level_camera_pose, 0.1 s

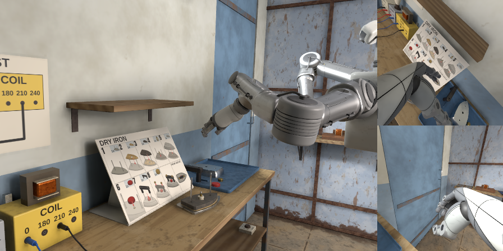R 542 248 1506, -48 79 38, 27 -28 92, 32, tips 15 27 134, 26 75 135, 7 75 136, -11 43 71. L 120 152 1134, -6 50 86, 85 -43 31, 104, tips 9 9 133, 26 -111 135, 6 -112 135, -11 -43 72. Base. Camera 448, 0 13 99, 100 -3 0
R636562627452579538527472592032t500500500i500500500m500500500r500500500 L530538533494550586585457531104t500500500i500500500m500500500r500500500 B500500500

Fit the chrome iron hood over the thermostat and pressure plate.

L531544541495561579582457539104t500501500r500501501
